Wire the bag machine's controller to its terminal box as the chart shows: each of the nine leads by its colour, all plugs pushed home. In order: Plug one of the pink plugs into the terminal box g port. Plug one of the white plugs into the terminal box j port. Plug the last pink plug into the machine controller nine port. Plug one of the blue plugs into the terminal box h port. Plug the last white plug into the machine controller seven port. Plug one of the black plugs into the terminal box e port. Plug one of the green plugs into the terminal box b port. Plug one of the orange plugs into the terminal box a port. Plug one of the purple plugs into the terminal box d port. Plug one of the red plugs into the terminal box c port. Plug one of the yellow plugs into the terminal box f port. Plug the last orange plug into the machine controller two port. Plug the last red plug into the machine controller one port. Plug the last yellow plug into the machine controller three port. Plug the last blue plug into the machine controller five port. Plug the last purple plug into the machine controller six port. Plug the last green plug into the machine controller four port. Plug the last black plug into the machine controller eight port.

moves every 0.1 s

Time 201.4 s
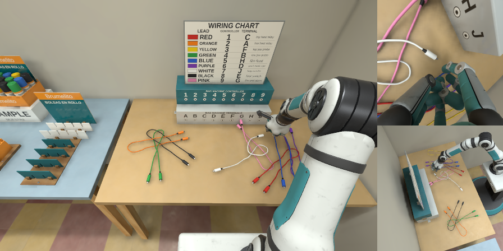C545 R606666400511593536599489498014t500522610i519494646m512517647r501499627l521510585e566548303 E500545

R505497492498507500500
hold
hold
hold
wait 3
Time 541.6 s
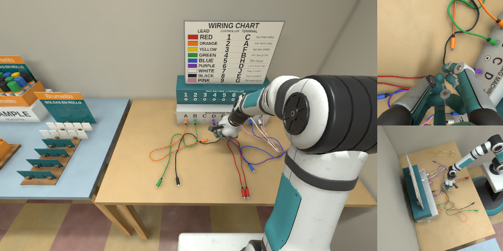C545 R541661387480595523552490585021t500524606i519493647m512517647r505491626l523509580e548540291 E500545

R510501477500467501500t500504494
R509502477500467501500
R508502477500467501500
R508502477500467501500
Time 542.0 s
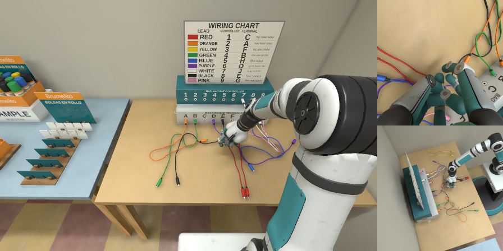C545 R544662377470595511505490599021t500524608i519493647m512517647r505490626l523509579e551540291 E500545

R507502477500467501500
R506502478500467501500
R506501478500467500500
R506501477500467500500
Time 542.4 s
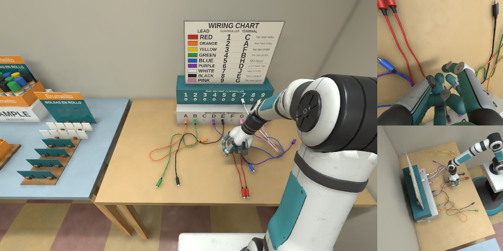C545 R546663367467594495457489589021t500524606i519493647m512517647r505491626l523509580e552540292 E500545

R505502477499467501500
R504502477499467501500
R503502478499467501500
R502501477499467501500
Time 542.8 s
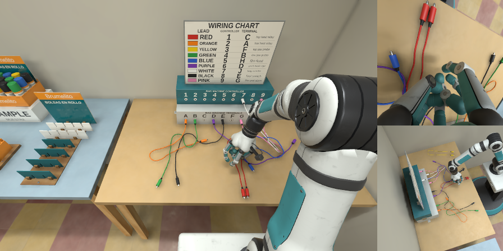C545 R548664356472594479419489557021t500524608i519493647m512517647r505491626l523509579e552540292 E500545

R502502476499468500500
R502502476499468500500
R502501476499468500500
R502501478499470500500
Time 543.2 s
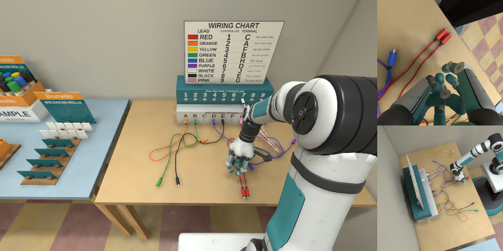C545 R549665346485593467401489512021t500524606i519493647m512517647r505491626l523509580e550539290 E500545

R501501479499474500500
R501501484499481500500
R501500489499487500500
R501500494499493500500
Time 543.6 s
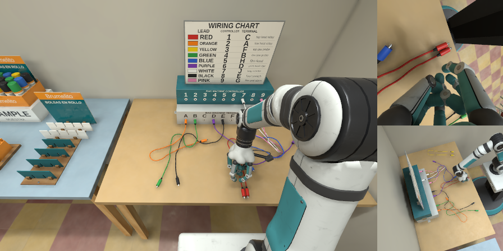C545 R550666339496593463402489481021t500524607i519493647m512517647r505491626l523509579e548538288 E500545

hold
hold
Ri494502500m496495500
hold
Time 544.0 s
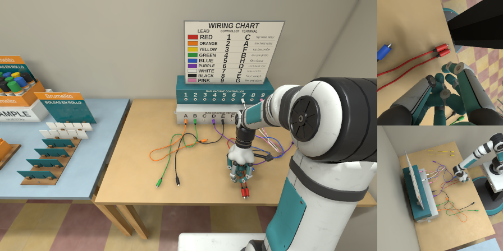C545 R550666339497593463403489479020t500524606i517494647m511515647r505491626l523509580e548538288 E500545

Ri494502500m496495500
Ri496502499m497496499
hold
Rm499498500
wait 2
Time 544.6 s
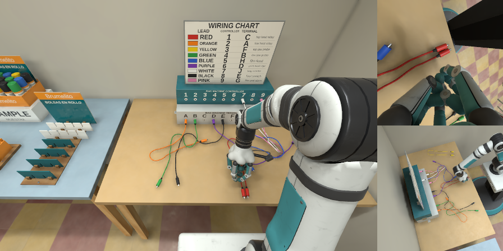C545 R550666339497593463403489480016t500524606i512496647m507510647r505491626l523509580e548538288 E500545

Rt500503493
Rt500503493
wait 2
R506506497t500504494
R512514495
R515518494
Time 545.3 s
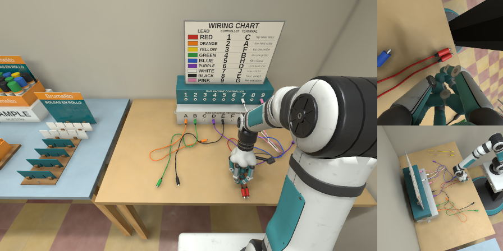C545 R553670338497593462403488480016t500524606i512496647m507510647r505491627l523509580e548539290 E500545

R514519495501499500500t500503493
R509517495t500503493
R504512497
R501507498500500500500t500504494
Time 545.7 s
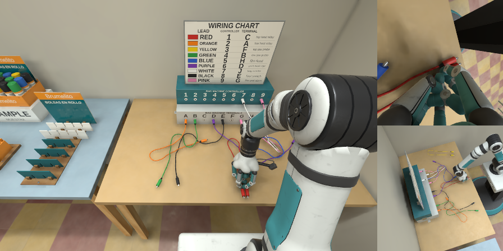C545 R556677336497593463403488479016t500524606i512495647m507511647r505491626l523509580e550541294 E500545

R501504497i499501500
R501503497t500504494i498502500
R501503497i498503500m501498499
R500503498t500503493m502498499
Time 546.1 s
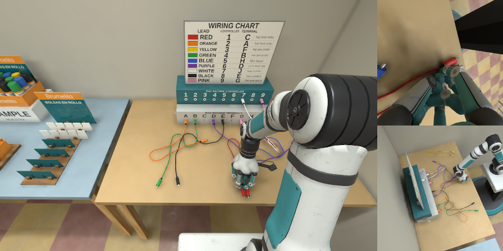C545 R556678336497593463403488479015t500525606i510496647m506510646r505491627l523509580e550541295 E500545

R500504498i500503500m504498500
Ri501504500m505497500
Ri502504500m505497501
Rt500504494i503504501m506496501
hold
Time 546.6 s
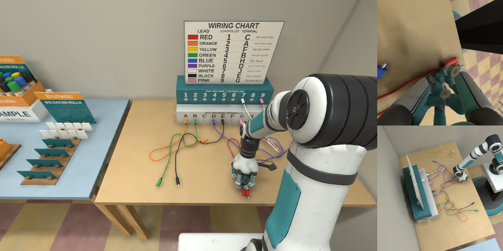C545 R556678336497593463403489479016t500524606i512496647m507510647r505491626l523509580e550541295 E500545

Rm506496501
Rt500503493m505496501
R500501497t500503493i501504500
R500498496m504496500
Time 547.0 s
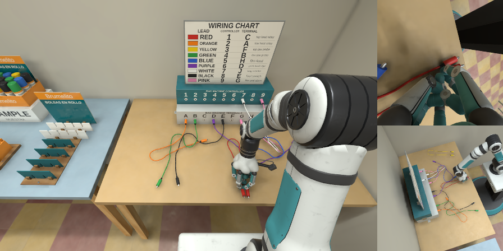C545 R556678336497593463403488479016t500524606i513496648m509509648r505491626l523509580e550541295 E500545

R498495497500502500500i499505499m503497499
R496493498500504500500t500504494i496505497m500497498
R495490499500506500500t500504494i493506495m498498497
R495489499500506500500i491505494m496498497
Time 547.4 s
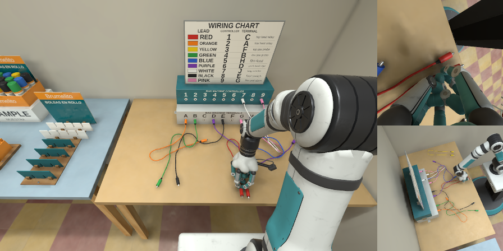C545 R554674335495593463402489486016t500524605i512497647m508511647r505491627l523509580e550540292 E500545

R496491499500505500500t500503493i491505494m496497496
R498495499i492504495m498495497
R499498499500501501500
R500499499
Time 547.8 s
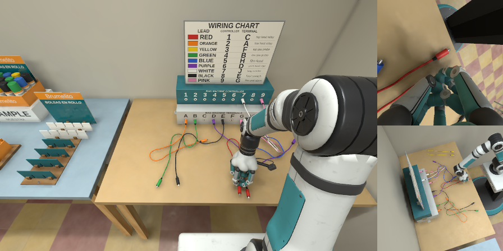C545 R553673335493593463401488489015t500524606i508496645m503511645r505491626l523509580e549539290 E500545

hold
hold
hold
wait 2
R492500500500504500500
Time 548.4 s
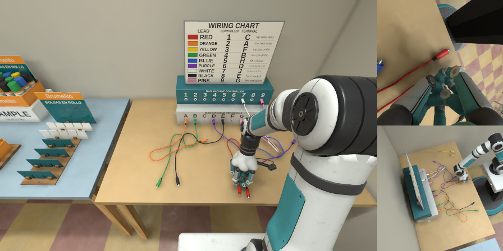C545 R553673336493593463401488490015t500524605i508496645m503511645r505491626l523509580e549539290 E500545

R484500500500509500500
R478500501500513500500
R475500502500517500500
R475500503501518500500
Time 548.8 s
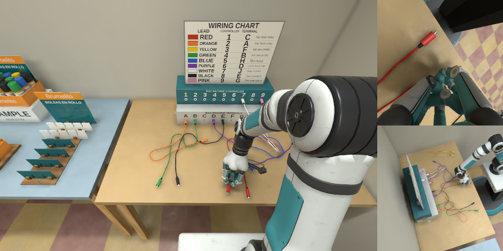C545 R542673337485593465401489512015t500524604i508496645m503511645r505491626l523509580e548539290 E500545

R475500504501519500500
R476499506500519501500
R477499509500519501500
R478499510500519501500
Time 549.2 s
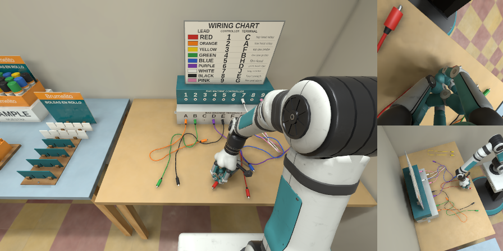C545 R531673340476593471409489539015t500524606i508496645m503511645r505491626l523509580e546539290 E500545

R478499510500519501500
R479499512501520501500
R481499513501520500500
R483499514500520500500
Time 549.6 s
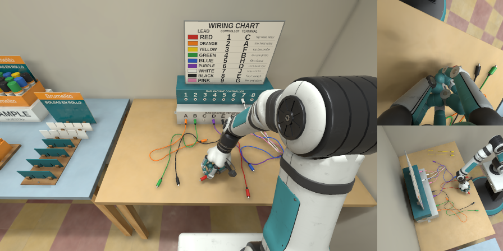C545 R522673347469593480424489564015t500524605i508496645m503511645r505491626l523509580e544539291 E500545

R485499515500521501500
R488499515501523501500
R490499516501524501500
R492498516500524501500
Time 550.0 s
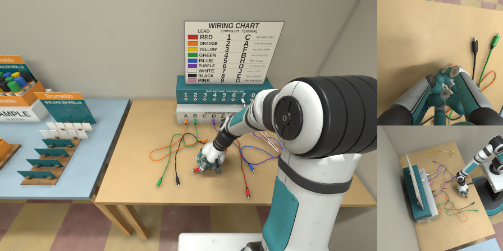C545 R516673354463593492451489587015t500524606i508496645m503511645r505491626l523509580e544539291 E500545

R494498516500524500500
R496498516501524500500
R497498516501524501500
R498498517500524501500
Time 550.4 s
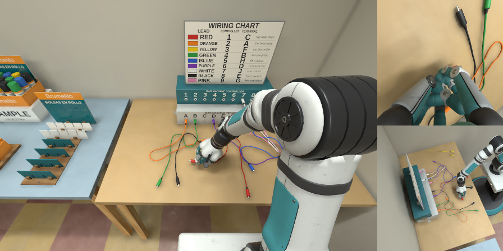C545 R514673362463593506486489598015t500524605i508496645m503511645r505491626l523509580e543539290 E500545

R498498518500523500500
R499498519501523500500
R501498519501522500500
R503498517501519500500
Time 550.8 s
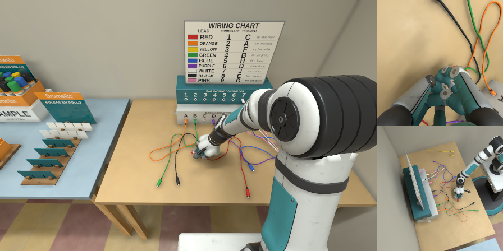C545 R514672371467593518520489597015t500524605i508496645m503511645r505491626l523509580e542540291 E500545

R502497514501515500500
R501498507500508500500
R501499501
hold
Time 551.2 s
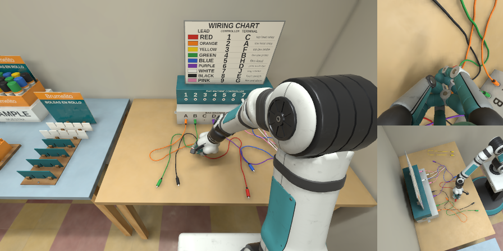C545 R514672374469593521530489595015t500524605i508496645m503511645r505491626l523509580e542540292 E500545

R501498499501500500500
hold
hold
R504497505500506500500
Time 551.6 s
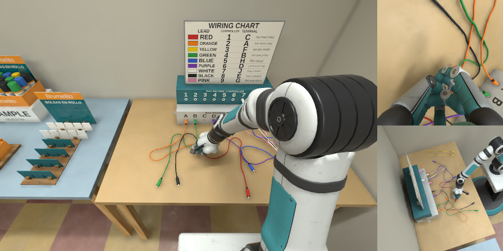C545 R514672375470593522531488594014t500524604i508496645m503511645r505491626l523509580e542540291 E500545

R507495512500512501500
R508494516500516501500
R508494518500518500500
R508494520500519500500
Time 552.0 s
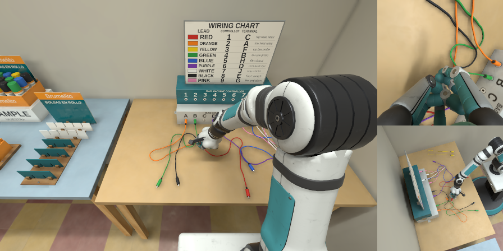C545 R517670383475593528554489584015t500524606i508496645m503511645r505491626l523509580e542540292 E500545

R508494520500519500500
R507495521500518500500
R506497523501518500500
R506500524500517500500
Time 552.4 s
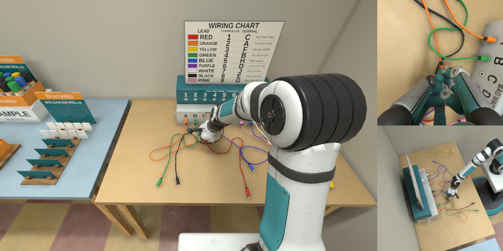C545 R520669393484593534574489566015t500524605i508496645m503511645r505491626l523509580e541542296 E500545

R506502524500516500500
R506502525500516499500
R505503526500515499500
R504504526500514500500
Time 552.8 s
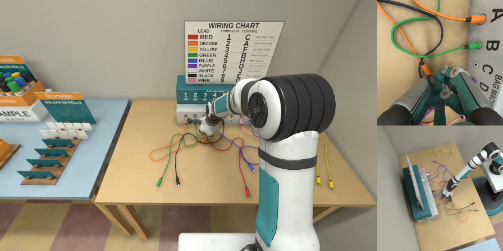C545 R523670405493593536587489547015t500524606i508496645m503511645r505491626l523509580e539546304 E500545

R504504526500513500500
R503502522500509500500
R502501517
R502500509
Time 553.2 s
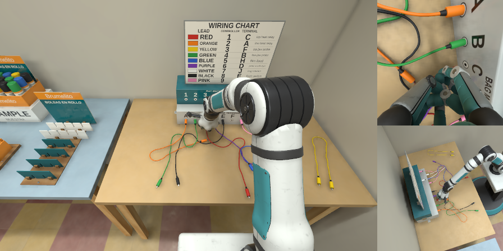C545 R524672414497593535592489538015t500524605i508496645m503511645r505491626l523509580e538551311 E500545

hold
hold
hold
hold
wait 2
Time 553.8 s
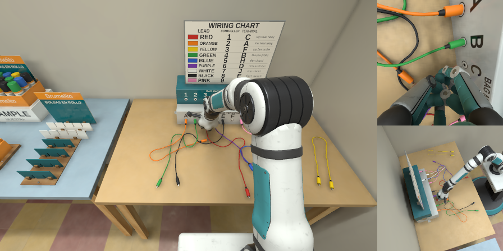C545 R524672414497593536592489538014t500524605i508496645m503511645r505491626l523509580e538551311 E500545

R499498501
R497497503
hold
R500498500
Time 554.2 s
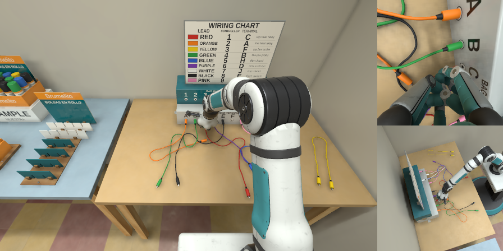C545 R523671415497593536592489538015t500524606i508496645m503511645r505491626l523509580e538552312 E500545

hold
hold
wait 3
R501499501
R501499503
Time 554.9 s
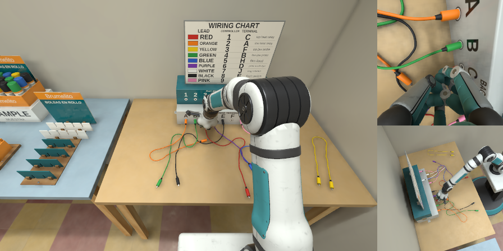C545 R523671416497593536592489538015t500524606i508496645m503511645r505491626l523509580e538552312 E500545

R502499503
hold
hold
hold
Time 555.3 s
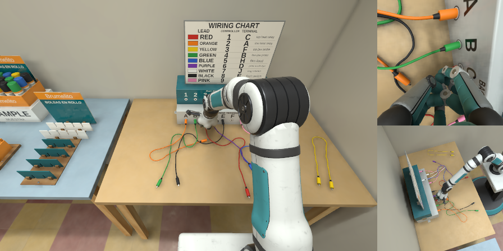C545 R523671416497593536592489538014t500524605i507496644m503510645r505491626l523509580e538552312 E500545

hold
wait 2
R501500500
R502501500
hold
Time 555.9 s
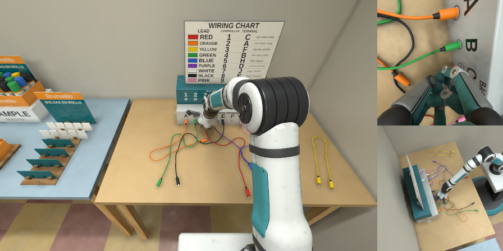C545 R523672417497593536592489538014t500524604i507496644m503510645r505491626l523509580e538553313 E500545

Rt500504493i508501504m508498503
Rt500504493i512502505m511497503
Rt500504494i514503506
Rt500504494i513504504m511497502
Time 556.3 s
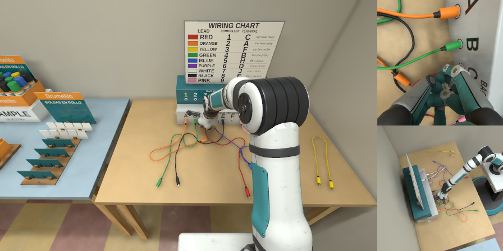C545 R523672416497593536592489538015t500524606i513494648m507509647r505491626l523509579e538553313 E500545

Rt500504494i510507503m510498502
Ri507509501m509499502
hold
hold
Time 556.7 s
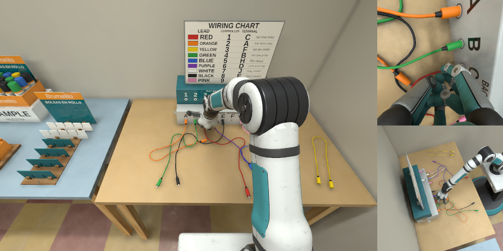C545 R523672416497594535592489538016t500525606i515494649m509509648r505491627l523509580e538553313 E500545

R500496503501502500500
R500495503
R500495503501502501500
R500495503501503501500
